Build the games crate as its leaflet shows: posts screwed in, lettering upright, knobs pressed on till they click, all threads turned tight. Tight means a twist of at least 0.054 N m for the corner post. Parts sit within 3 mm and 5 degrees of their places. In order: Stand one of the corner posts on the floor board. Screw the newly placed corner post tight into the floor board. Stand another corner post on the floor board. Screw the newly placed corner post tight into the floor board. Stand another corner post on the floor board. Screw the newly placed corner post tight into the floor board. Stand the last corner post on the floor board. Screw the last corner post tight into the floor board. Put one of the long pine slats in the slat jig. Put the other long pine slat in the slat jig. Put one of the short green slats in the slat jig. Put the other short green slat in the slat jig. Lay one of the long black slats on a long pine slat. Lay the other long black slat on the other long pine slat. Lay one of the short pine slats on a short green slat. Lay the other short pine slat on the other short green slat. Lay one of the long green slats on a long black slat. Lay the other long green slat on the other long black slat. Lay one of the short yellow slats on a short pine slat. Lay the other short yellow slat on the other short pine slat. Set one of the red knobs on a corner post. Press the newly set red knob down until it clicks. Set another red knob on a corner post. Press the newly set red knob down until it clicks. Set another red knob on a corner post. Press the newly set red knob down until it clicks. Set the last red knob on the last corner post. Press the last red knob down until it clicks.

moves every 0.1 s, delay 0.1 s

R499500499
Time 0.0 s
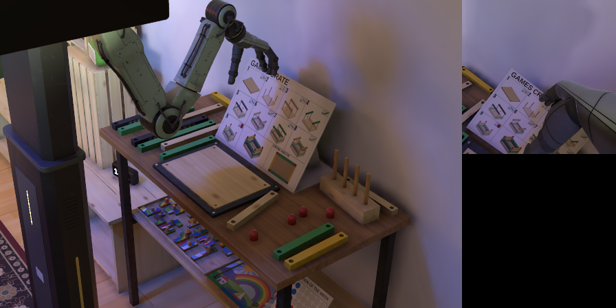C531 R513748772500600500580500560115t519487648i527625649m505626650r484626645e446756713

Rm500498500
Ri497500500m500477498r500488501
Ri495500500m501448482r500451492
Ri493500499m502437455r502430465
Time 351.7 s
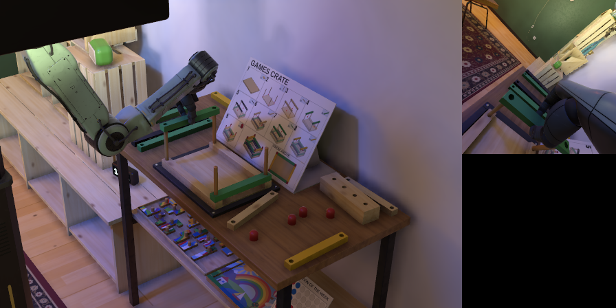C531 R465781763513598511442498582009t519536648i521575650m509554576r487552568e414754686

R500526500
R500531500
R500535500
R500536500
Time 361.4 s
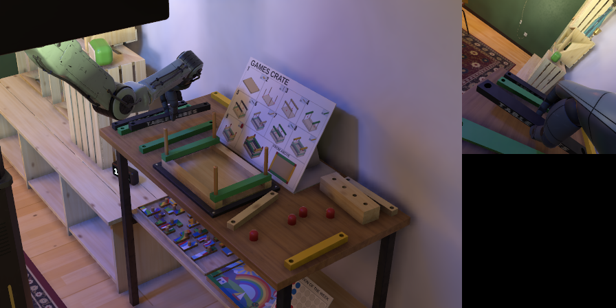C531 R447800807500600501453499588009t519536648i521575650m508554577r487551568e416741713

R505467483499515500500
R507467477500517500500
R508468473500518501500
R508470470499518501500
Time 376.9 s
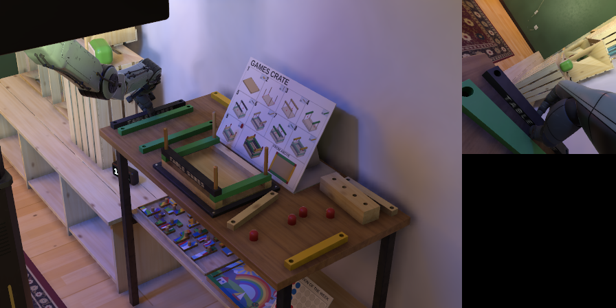C531 R424817838527594520441500581008t520537648i521576650m508552586r487549577e404734728

Rm500500496r500500497
Rm500500496r500500497
hold
Rm500500496r500501497
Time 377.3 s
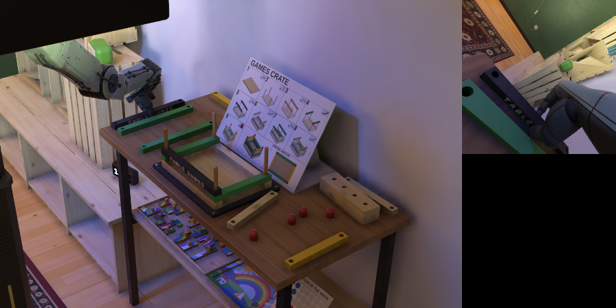C531 R424817838527594520441500581008t519537648i522576650m508552581r487549573e404734728

R500496501
R500485501m500501497r500501497
R503476497500503500500
R509474491500507500500t503522493m500502498r500501498
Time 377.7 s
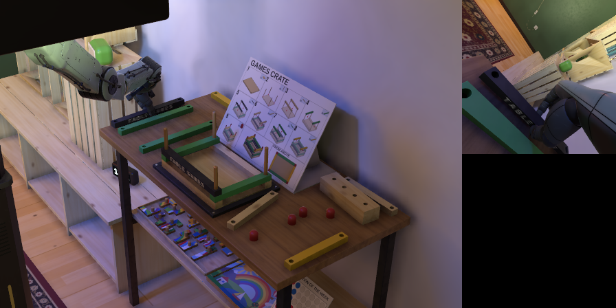C531 R424814838527594520441500581008t519537648i522576650m508552577r487550569e403736727

R513475486500510500500
R518473482500512500500
R524472476500514500500
R528472471500517500500
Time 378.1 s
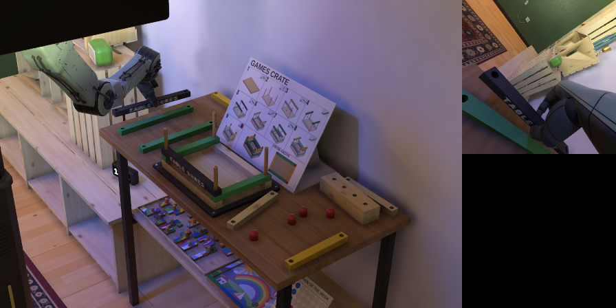C531 R430801832530594517452499588009t519537648i522576650m508554575r487551567e401743718

R531473468499519499500
R532474468499519499500
R532475468499519500500
R533477467499519500500
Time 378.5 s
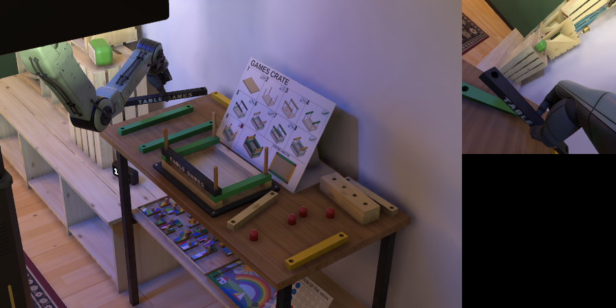C531 R443789818533594509477499597009t519537648i522576650m508554575r487551567e401750708

R534479467499519500500t504523493r499501500
R533481467499519500500
R533481467499519499500
R534483467499519499500
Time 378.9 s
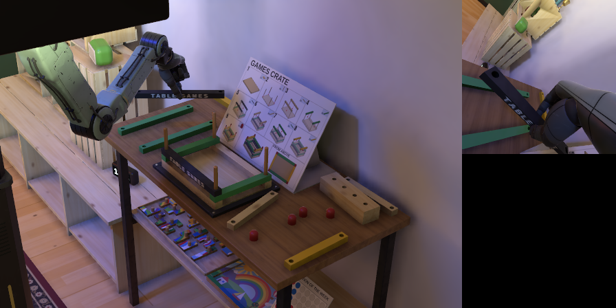C531 R457779803534594499506499600009t520537648i522576650m508554575r486551567e402752702

R534485466499519500500
R535486465499519500500
R536488465499519499500
R537490464499519499500
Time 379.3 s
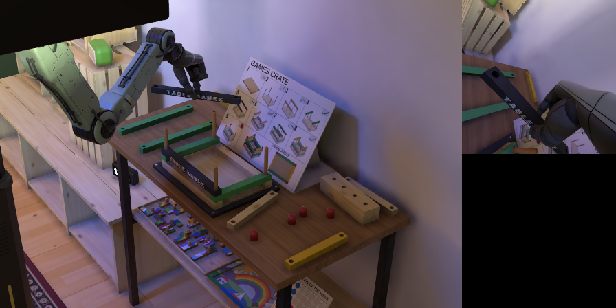C531 R472771788532594490534499594009t520537648i522576650m508554575r486552567e405753698

R538492463499519500500
R538494463499519500500
R539498462499519499500
R538503462499518499500
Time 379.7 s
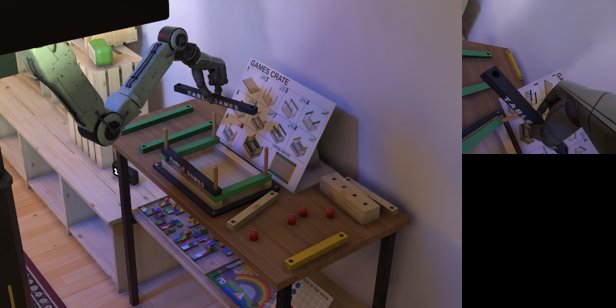C531 R488767771527594481559499581009t520537648i522576650m508554575r486552567e409753696

R536508464499517500500
R531511470499514500500
R523511479499510499500t504522493
R514508487500506499500
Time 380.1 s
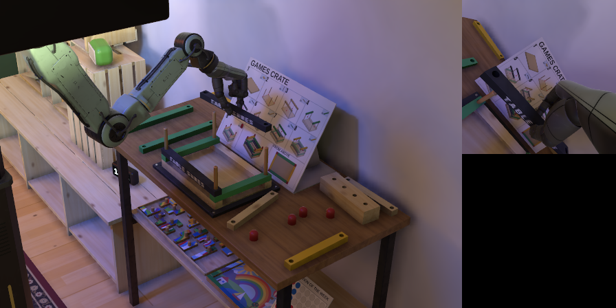C531 R503770755521594474578500563009t520537648i522576650m508554575r486552567e414752694

R505504494
R500502499
R500501501499500499500
R500501501
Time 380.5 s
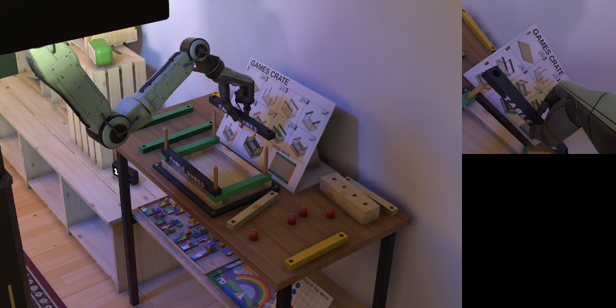C531 R506772751520594473581500559009t520537648i522576650m508554575r486552567e415752692

hold
R499504499
R498510497501501499500
R497515496501502499500
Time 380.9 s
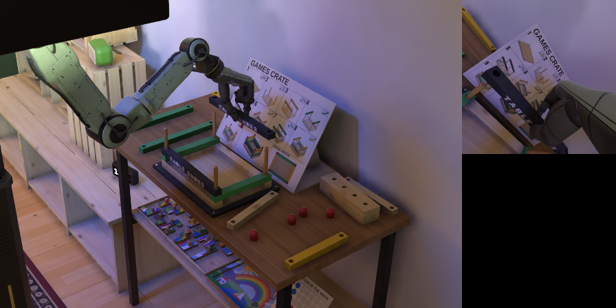C531 R506772751521594472581500559009t520537648i522576650m508554575r486552567e414752692

R497516497
R499514499
R499512500
R499509500
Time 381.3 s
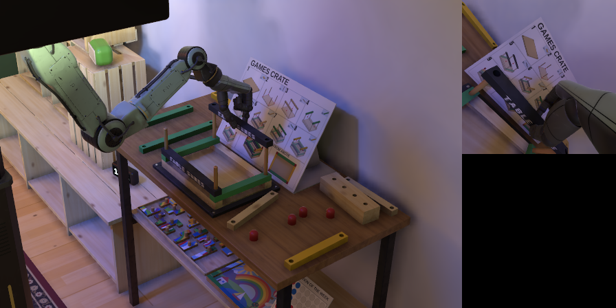C531 R505778750521594472582498557009t520537648i522576650m508554575r486552567e412754690

hold
hold
hold
R501501499
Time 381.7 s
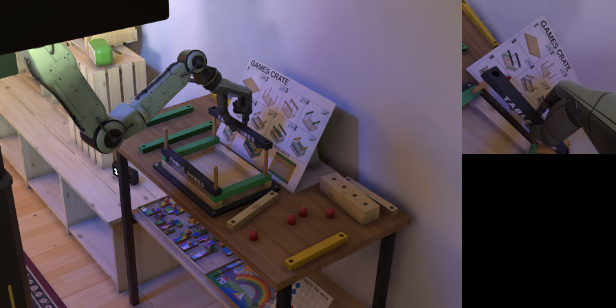C531 R505780750521594472582498557009t520537648i522576650m508554575r486552567e411754690

hold
hold
hold
R500501500501501500500t504523493
R500502500
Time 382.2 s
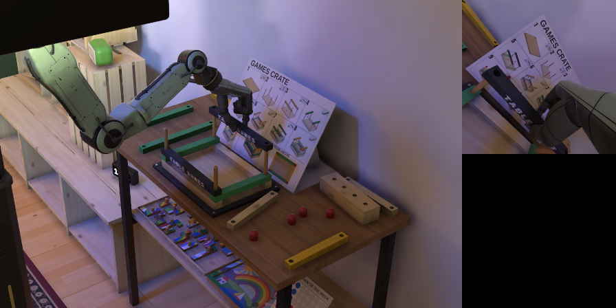C531 R505780750521594472582498557009t521537648i522576650m508554575r486552567e411754690

hold
R500502500
R500502500
hold
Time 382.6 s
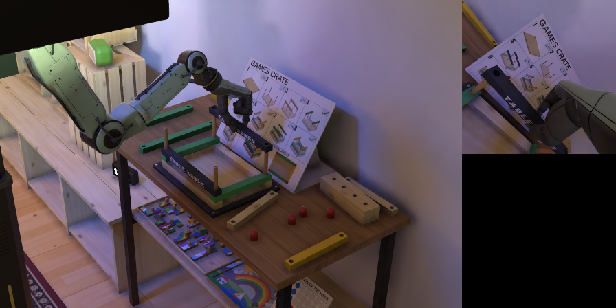C531 R505781750521594473582498557009t521537649i522576650m508554575r486552567e411754689

hold
R500501500
R500503500
R500505500
R500507500499500500500
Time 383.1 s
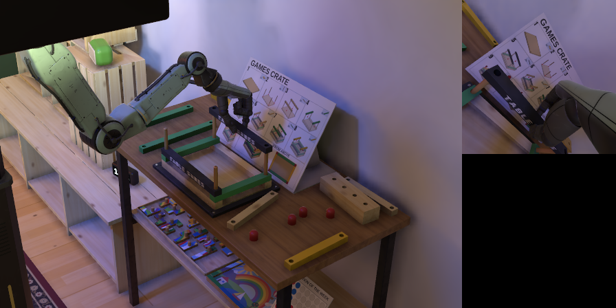C531 R505782750521594473582498557009t521537649i522576650m508554575r486552567e411755689

R500507501498499500500
R500506501
R500506500499500500500
R500507500
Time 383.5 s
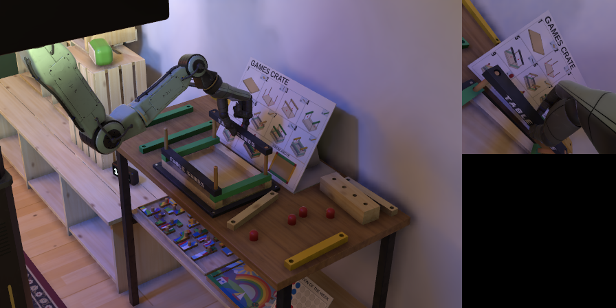C531 R505784750521594471582499557009t521537649i522576650m508554575r486552567e410755689

R500507500499500500500
R500506500
R500506500
R500506500
